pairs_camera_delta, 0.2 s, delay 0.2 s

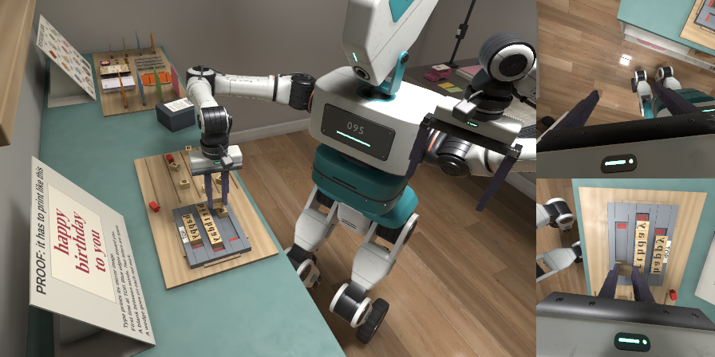R -141 62 1007, -5 77 64, -95 15 -26, 29. L 346 16 708, -5 77 63, -77 -43 48, 128. Base. Camera 779, 5 -77 -63

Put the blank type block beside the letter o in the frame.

R: position x=+21 y=+20 z=-5 rotation rx=-0.1 ry=-4.3 rz=-4.2 grip=-28 | L: position x=+0 y=+0 z=+0 | base forward=+0 left=+0 turn_left=+0.0
